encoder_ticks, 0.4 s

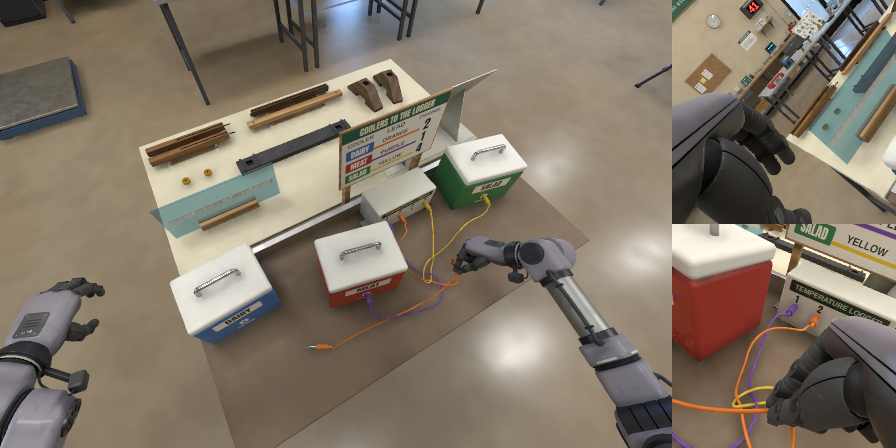R joints -3 44 91 76 -59 -23, 432 -421 886, -12 32 -94, 94 35 0, 0, tips 15 43 125, 21 52 126, 5 45 62, -12 43 56, -28 40 51. L joints -12 46 126 20 -49 20, 490 394 1075, 38 8 -92, -92 17 -36, 40, tips 15 -19 124, 23 -75 126, 5 -74 125, -13 -75 122, -34 -75 110. Torso joints 563. Base. Head -15 60. Camera 224 -17 1659, 48 -13 -87, -26 -97 0
2010,2546,3079,2915,1373,1783,0,15,43,125,21,52,126,5,45,62,-12,43,56,-28,40,51,1908,2567,3478,2276,1485,2280,40,15,-19,124,23,-75,126,5,-74,125,-13,-75,122,-34,-75,110,563,0,0,2048,1878,2731

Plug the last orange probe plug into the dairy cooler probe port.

1996,2544,3094,2909,1380,1792,0,17,62,119,20,36,119,5,45,62,-12,43,56,-28,41,51,1907,2569,3479,2276,1486,2282,40,15,-19,124,23,-74,126,5,-74,125,-14,-74,122,-34,-75,110,563,0,0,2048,1878,2731
